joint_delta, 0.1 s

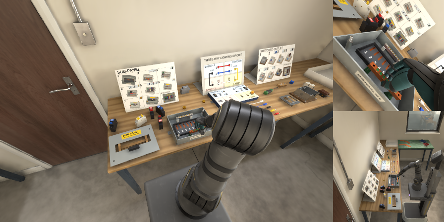R joints 51 6 5 137 61 27 -102, 346 -184 67, -7 -2 -100, 100 5 -7, 7, tips 13 31 104, 18 51 105, 3 50 105. Torso joints 560. Base. Camera 14 133 682, 64 -22 -74, -32 -95 0

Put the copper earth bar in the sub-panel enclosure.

R504510503504529493467493t501519492i499489496m500492497
